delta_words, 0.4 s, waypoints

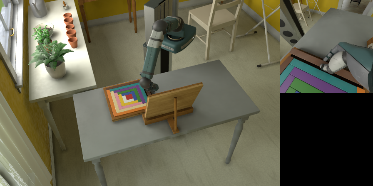R -13 1409 1385, -41 82 40, 91 32 27, 5, tips 16 32 123, 16 60 124, 6 44 65. Base. Camera 2216, -4 72 69, 100 5 0

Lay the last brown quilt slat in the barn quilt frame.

R left 10 down 1 near 2 tipnear 1 close 3t500503499i500497500m500500500 B500500500
